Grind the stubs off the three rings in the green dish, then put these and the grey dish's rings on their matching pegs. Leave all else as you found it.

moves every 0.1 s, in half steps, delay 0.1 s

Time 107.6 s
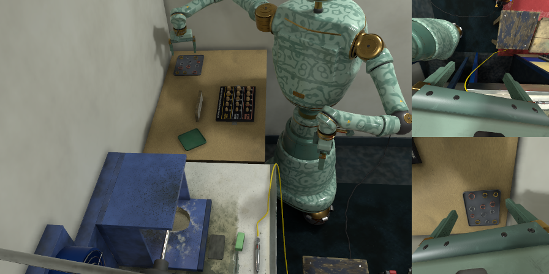C547 R442798695500600500400500495109e508726720 L588804503500600500470500405110e657768510

hold
hold
R500500500 L500502500
Re498492499 Le500498508
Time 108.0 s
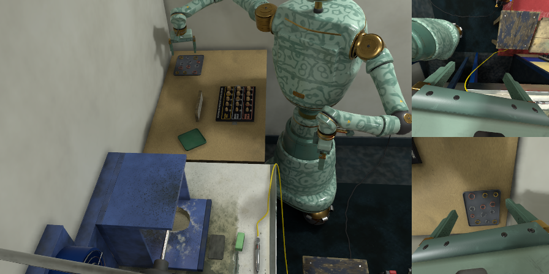C547 R441798695500600500400500495109e508726720 L588804503500600500470500405110e657768510

R500502500e496486499 Le500494515
Re494480498 Le501492519
Re492478498 Le501494519
Re494476498 Le501492521
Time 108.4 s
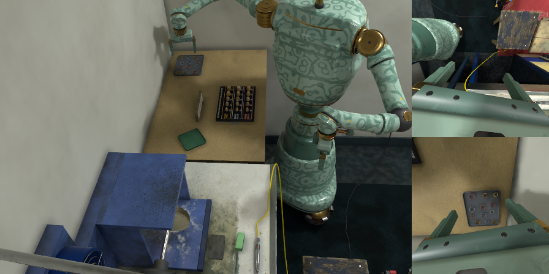C547 R441799695500600500400500495109e507722720 L588804503500600500470500405110e657767513

R502498499e494476498 L502500501e501490519
Re494480498 Le500490516
L502498501
R500498500e498494499 Le499496504
